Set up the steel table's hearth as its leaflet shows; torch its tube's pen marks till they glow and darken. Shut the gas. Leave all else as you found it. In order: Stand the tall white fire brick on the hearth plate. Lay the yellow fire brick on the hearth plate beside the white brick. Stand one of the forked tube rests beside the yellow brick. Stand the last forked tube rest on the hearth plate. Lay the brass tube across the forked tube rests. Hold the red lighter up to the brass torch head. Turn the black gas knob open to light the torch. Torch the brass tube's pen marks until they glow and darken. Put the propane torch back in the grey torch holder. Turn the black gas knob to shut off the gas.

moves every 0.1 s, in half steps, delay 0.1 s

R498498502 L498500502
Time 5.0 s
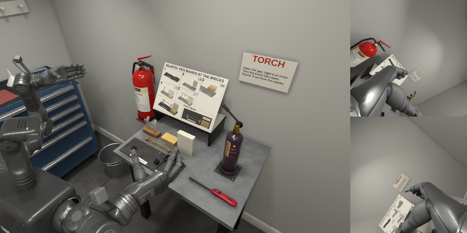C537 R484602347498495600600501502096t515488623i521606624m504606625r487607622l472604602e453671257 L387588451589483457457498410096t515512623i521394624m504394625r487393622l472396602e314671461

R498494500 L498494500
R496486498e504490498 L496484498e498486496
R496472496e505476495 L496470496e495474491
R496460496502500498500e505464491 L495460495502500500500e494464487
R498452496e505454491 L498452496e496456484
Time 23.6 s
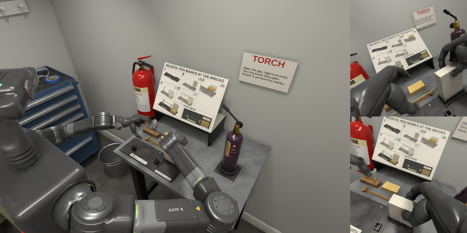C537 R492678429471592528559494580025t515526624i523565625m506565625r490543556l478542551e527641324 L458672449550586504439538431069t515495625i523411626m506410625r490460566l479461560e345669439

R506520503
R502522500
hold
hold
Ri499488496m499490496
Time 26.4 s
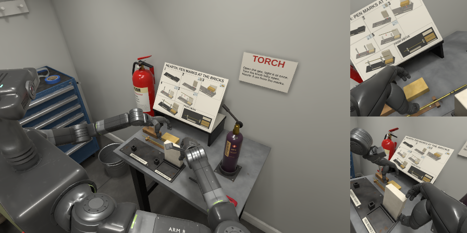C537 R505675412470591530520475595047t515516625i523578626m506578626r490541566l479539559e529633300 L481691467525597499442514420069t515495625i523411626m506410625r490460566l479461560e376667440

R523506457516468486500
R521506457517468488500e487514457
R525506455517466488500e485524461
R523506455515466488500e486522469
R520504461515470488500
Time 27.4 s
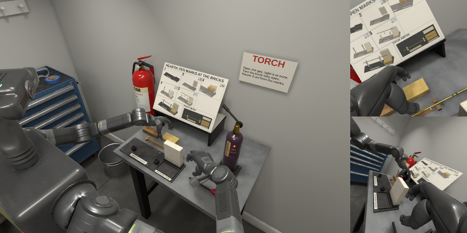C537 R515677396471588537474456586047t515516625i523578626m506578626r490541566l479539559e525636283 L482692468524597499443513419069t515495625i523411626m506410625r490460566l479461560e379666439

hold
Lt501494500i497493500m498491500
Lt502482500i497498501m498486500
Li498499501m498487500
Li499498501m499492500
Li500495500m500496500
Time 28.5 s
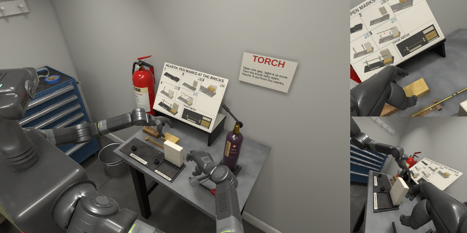C537 R515677396471588537474456586047t515516625i523578626m506578626r490541566l479539559e525636283 L482692468524597499443514419068t517478625i521396625m504394626r490460566l479461560e379666439

hold
hold
L496498500
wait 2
L498498500
hold
L498504502
L505536509
L512572515500502498500e507516489
L509580511e504518485
L503566506e502518486
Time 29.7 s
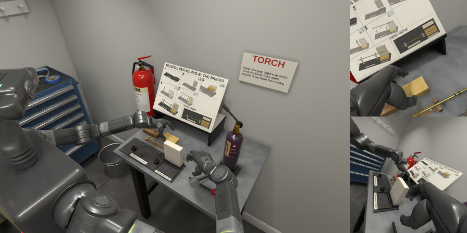C537 R515677396471588537474456586047t515516625i523578626m506578626r490541566l479539559e525636283 L484700470524597499442514419068t517478625i521396625m504394626r490460566l479461560e380668438

L498536500
hold
hold
hold
Lt500504500i501498499m500508500
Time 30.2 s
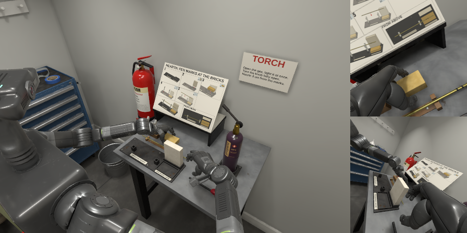C537 R515677396471588537474456586047t515516625i523578626m506578626r490541566l479539559e525636283 L484709470525597499442514420068t517478625i521396625m504394626r490460566l479461560e380670436

Lt501489500i501500500m500516501
Lt503474496i501499500m500515501
Lt503472494m500515500
Lt503470490m500515499
Lt501471489i500501500m501516499
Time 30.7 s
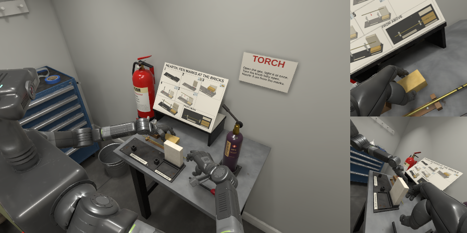C537 R515677396471588537474456586047t515516625i523578626m506578626r490541566l479539559e525636283 L484709470525597499442514420051t520465625i522395625m503402626r490460566l479461560e380670436

Lt499472490
Lt497472489
Lt495472488i500507502
Lt493471488i500510503
hold
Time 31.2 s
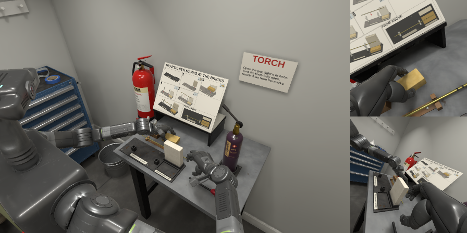C537 R515677396471588537474456586047t515516625i523578626m506578626r490541566l479539559e525636283 L484709470525597499442514420050t519460625i522393624m502398625r490460566l479461560e380670436

hold
L498478500
L496458498
L488440487
L476434471
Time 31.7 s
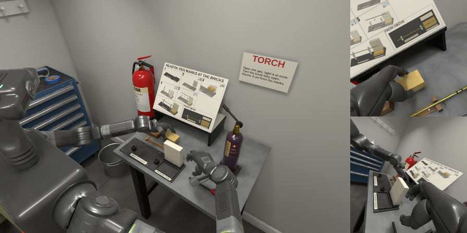C537 R515677396471588536474456586047t515516625i523578626m506578626r490541566l479539559e525636283 L484704470525597499442514420050t514461625i522395624m503397625r490460566l479461560e380669437

L459450446
L443476424502500500500
L435494413504500498500e442528489
L435498407505500495500e440528485
L434500405509500493500e441532477
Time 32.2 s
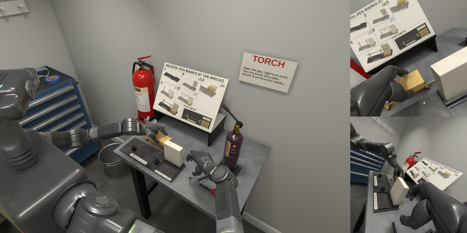C537 R515677396471588537474456586047t515516625i523578626m506578626r490541566l479539559e525636283 L471695453527596501443517420050t513461625i522395624m503397625r490460566l479461560e369673437

R498498500 L438504405515500490500e444538468
L448508401519500488500e455540459
L466508397519500488500e474542453
L504504401515502488500e518542452
L544504414509502493500e561536453
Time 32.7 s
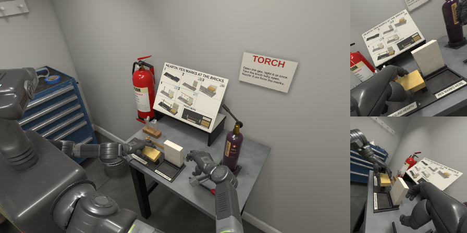C537 R514677396471588537474456586047t515516625i523578626m506578626r490541566l479539559e525636283 L459697427536592515445534424050t513461625i522395624m503397625r490460566l479461560e356682428

L574504429504500498500e589524455
L586506446e598512460
L573518473502500504500e575502473
L550528498505500507500
L525518507
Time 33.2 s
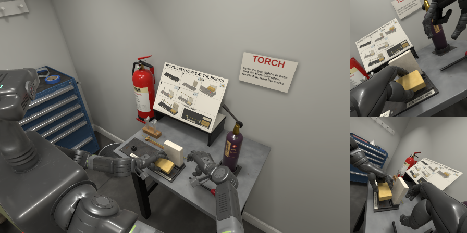C537 R515677396471588537474456586047t515516625i523578626m506578626r490541566l479539559e525636283 L479700413536591519445537425050t513461625i522395624m503397625r490460566l479461560e376688417

L506506503
L498498500
hold
L498500500
L498510502494504499500
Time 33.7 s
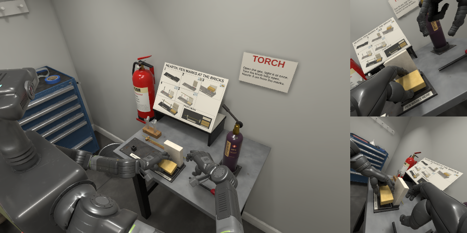C537 R514677396471588537474456586047t515516625i523578626m506578626r490541566l479539559e525636283 L481702413535592520445537425050t513461625i522395624m503397625r490460566l479461560e379688416

L500520502489506495500
L500514498491504495500
L499504492
L500502496496502496500
L498506498493502495500
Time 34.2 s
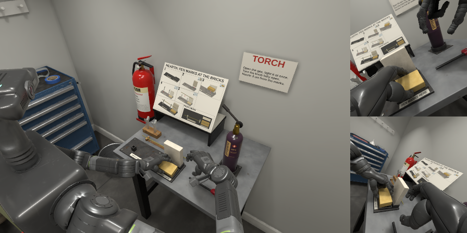C537 R514677396471588537474456586047t515516625i523578626m506578626r490541566l479539559e525636283 L481705412538592513444534425050t513461625i522395624m502397625r490460566l479461560e376689416

L494504501494500497500
L496500498
hold
hold
Lt498498499i498503501m502500500
Lt497524502i498506502m504500500
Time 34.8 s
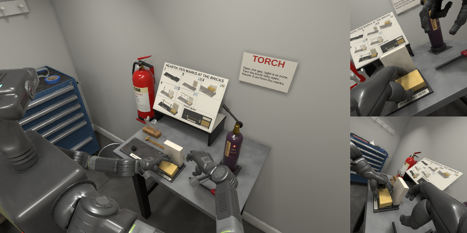C537 R515677396471588537474456586047t515516625i523578626m506578626r490541566l479539559e525636283 L481706413540591510444533424050t513460625i522394624m503396625r490460566l479461560e375689416

Lt499520501i497506502m505501500
Lt500519500i498507502m504503501
Lt498519498i499508502m501504501
Lt498513499i500507502m498505501
L496502498t498507499i501507502m495505500
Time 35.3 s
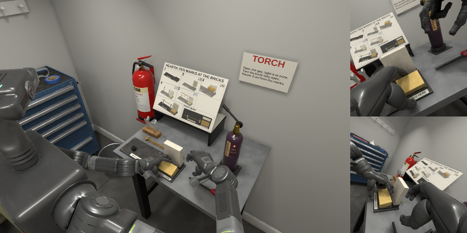C537 R515677396471588537474456586047t515516625i523578626m506578626r490541566l479539559e525636283 L481706413540591510444533424077t511488626i520396625m507396626r490460566l479461560e375689416

Lt499501500i502507502m493504500
Lm493504500
Lt500499500i502507502m496503500
Lm501501500
Li500507502m506500500
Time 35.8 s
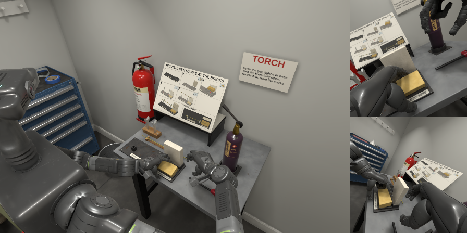C537 R515677396471588537474456586047t515516625i523578626m506578626r490541566l479539559e525636283 L481706413540591510444533424079t509491625i522397625m499397625r490460566l479461560e375689416

Lm508500500
L496494496i498507502m508500500
L493484495i497506502m507500500
L487464491m502500500
L479442492500502502500i498502500m497500500e506490515
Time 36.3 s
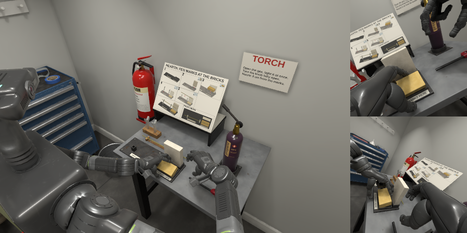C537 R515677396471588537474456586047t515516625i523578626m506578626r490541566l479539559e525636283 L481704412540591510444533424078t510491625i521399626m510397625r490460566l479461560e375689416

L468424504504508504500t501498500i499496498m495500500e504478534
L460420521509514509500t502493500i501492498e496468551
L456434550516526518500t502491499m498500500
L459454575525538525500t502492499
L462466587527544527500t501494499i501497499
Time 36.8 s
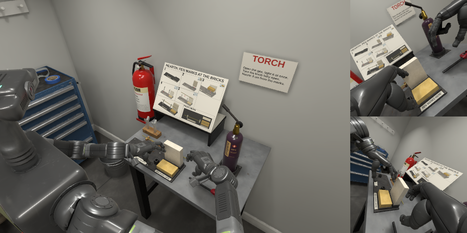C537 R514677396471588537474456586047t515516625i523578626m506578626r490541566l479539559e525636283 L471686419532594514430533437071t511483625i520397625m504396625r490460566l479461560e373682427

L464472591527546527500
L471476592525550525500
L475482596525552523500
L481486599522554520500t500499500
L487492598520556518500
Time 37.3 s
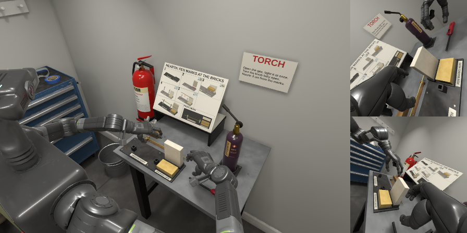C537 R515677396471588537474456586047t515516625i523578626m506578626r490541566l479539559e525636283 L463680445519595526404524484067t512479624i521397625m504396625r490460566l479461560e358661446

L491494598520556516500
L494496599518556514500
L493498597518556512500e508444519
L495498595518554512500
L496496585515550510500
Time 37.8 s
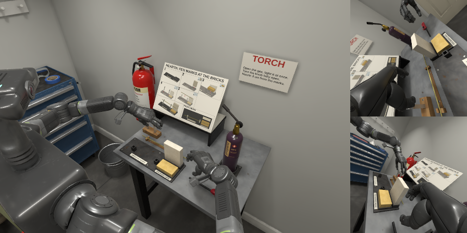C537 R515677396471588537474456586047t515516625i523578626m506578626r490541566l479539559e525636283 L462679472521592533407508536067t512479624i521397625m504396625r490460566l479461560e354644453

L498496565513542509500
L497496539509526505500
L495498513
L496498500
hold
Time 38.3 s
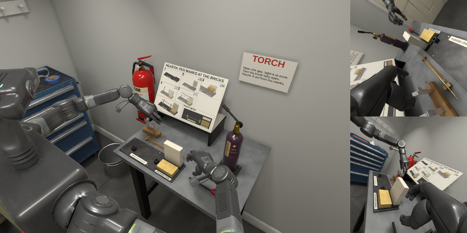C537 R515677396471588536474456586047t515516625i523578626m506578626r490541566l479539559e525636283 L462679484525591534419500558067t512479624i521397625m504396625r490460566l479461560e361640454

hold
L501520506t503503500i503500500m502502500
L503542512502500500500t503500500i503506500m502508500
L505550511i502510500m502512500
L503546512t501500500i500510499m500512500
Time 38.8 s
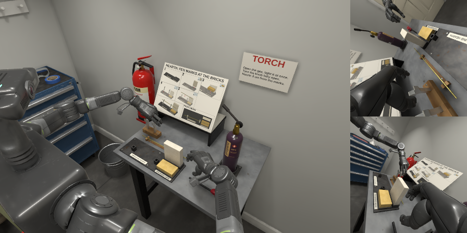C537 R515677396471588536474456586047t515516625i523578626m506578626r490541566l479539559e525636283 L463685486524591535419500558063t515480624i524402626m506402625r490460566l479461560e363642454

L501526508t500499500i500510499m500512500
L498508502i500512500m500512500
Li500513500m500512500
Li500513500m500512500
L498498498t500501500i500501500m500501500l500500499
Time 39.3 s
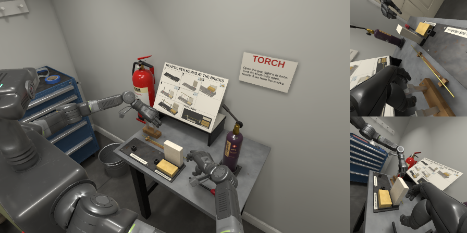C537 R515677396471588537474456586047t515516625i523578626m506578626r490541566l479539559e525636283 L463690487524591535419500558042t515479624i524421625m506422625r490460566l479461560e365645453

Lt501490498i500503500m500503499r500500498l500500498
Lt501500500i500503500m500503500r500500499l501500500
Lt500500501
Lt500500501i500505500m500504500r500500501l500500501
Li500504500m500505500
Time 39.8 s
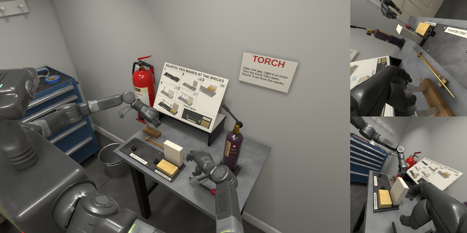C537 R515677396471588537474456586047t515516625i523578626m506578626r490541566l479539559e525636283 L463690487524591535419500558034t515477624i524427625m506427625r490460566l479461560e365645453

Lt500495500i500505500m500505500
Lt500496500i500505500m500504500
Lt499496500i500504500m500505500
Lt499496500i500505500m500505500
Lt500496500i500505500m500505500
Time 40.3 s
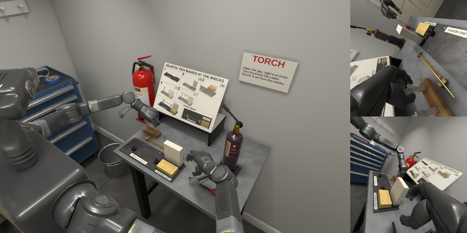C537 R515677396471588537474456586047t515516625i523578626m506578626r490541566l479539559e525636283 L463690487524591535419500558020t515470625i524434625m506435625r490460566l478461560e365645453

Lt500495500i500505500m500505500
Lt500495500i500505500m500505500
Lt500495500i500505500m500505500
Lt501493498i500503499m500503499
Lt502480492i498508497m499508496r500500497l501500498
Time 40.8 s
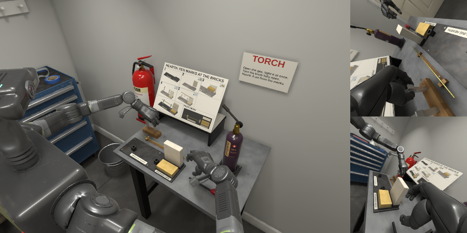C537 R515677396471588537474456586047t515516625i523578626m506578626r490541566l479539559e525636283 L463690487524590535419500558009t515466625i524441626m506441626r490460566l478461560e365645453

Lt504470486i497513494m499513493
Lt503475489i498512495m499512494r500500497l501500497
L498488498t502475489i498514495m500513494r500500497
L498474498t502474488i498515494m500514493r500500497l501500497
L493456495r500500497
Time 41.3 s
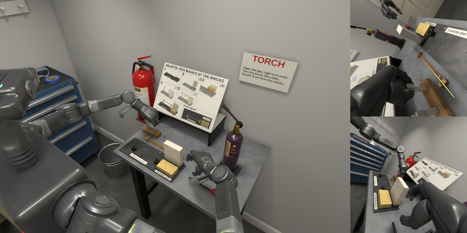C537 R515677396471588536474456586047t515516625i523578626m506578626r490541566l479539559e525636283 L463689487524591535419500558006t516463624i524441625m507442625r490460562l479461556e365645453

L488442487t502476489i498513495m498513494r500500497l500500498e483470510
L486442463500500496500t502477490m498512494l500500498
L488454433501500490500t502478491i497512496r499499497l500500498
L493474410502498486500l500499498
L500488401502498482500
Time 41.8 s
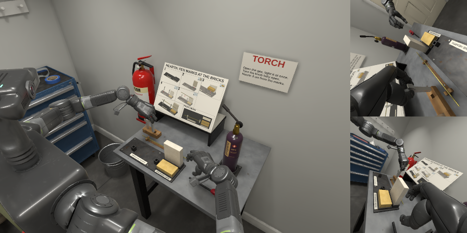C537 R515677396471588537474456586047t515516625i523578626m506578626r490541566l479539559e525636283 L462676477529589536419503558006t515463624i523441625m507442625r490460558l479460553e357640454

L504500399500500480500t502479492m499511495r500499499l500499499
L508502398500500480500i499511496r500498499l500499499
L508500398502500480500t502480492
L506500399501500478500i499510496m499510495l500499499
L504504399502500480500t501481492
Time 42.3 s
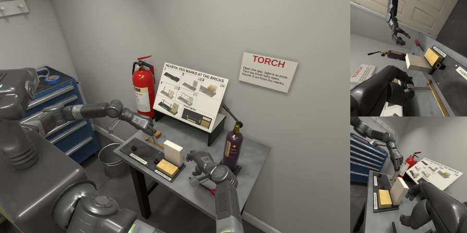C537 R515677396471588536474456586047t515516625i523578626m506578626r490541566l479539559e525636283 L464676449544582537420517557006t515463624i524442625m507442625r490458556l478459551e348646452

L501510405502498482500t501482493i498509496
L495516420500498486500i498509497r500499500
L487520443t502479492
L488516467t502478491i498510496m498511494
hold
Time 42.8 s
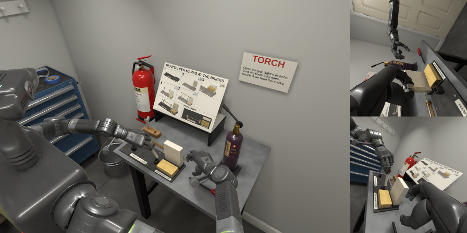C537 R515677396471588537474456586047t515516625i523578626m506578626r490541566l479539559e525636283 L464680428553576538422526557006t515463624i524442625m507442625r490457556l478458551e346659446

L498500498m499511495
Li497511496
Lt503476490m500512494
Lm499512494
L496500502
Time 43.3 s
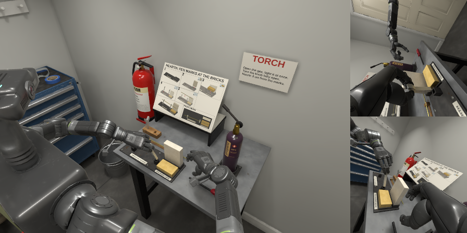C537 R515677396471588537474456586047t515516625i523578626m506578626r490541566l479539559e525636283 L464681427553576538422526557006t515463624i523442625m507442625r490457556l478458551e346661445

L496508504502502500500t502477491
L496516502504504500500
L492512501
L490504501500500502500
L498498500499500508500t502479491m499511494
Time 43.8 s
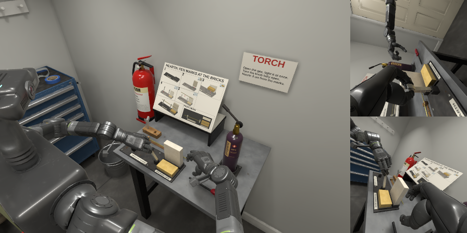C537 R515677396471588537474456586047t515516625i523578626m506578626r490541566l479539559e525636283 L463684428553575539423525559006t515463624i523441625m506442625r490457556l478458551e345661445

L508496501497502512500
L517496504498502518500t502479492m499511495
L521496504497502525500
L523496503495502525500t502478491
L521496504495502525500
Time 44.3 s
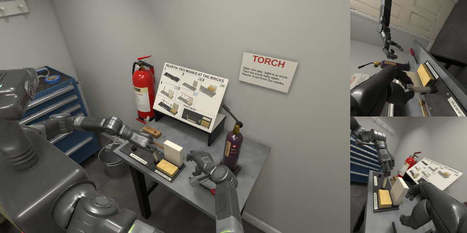C537 R515677396471588537474456586047t515516625i523578626m506578626r490541566l479539559e525636283 L466684429541584536420513559006t515463624i523442625m506442625r490457556l478458551e353656448

L517500504497502523500
L515502504498500516500
L508512501499500508500
L500520500t502479492
L496522498
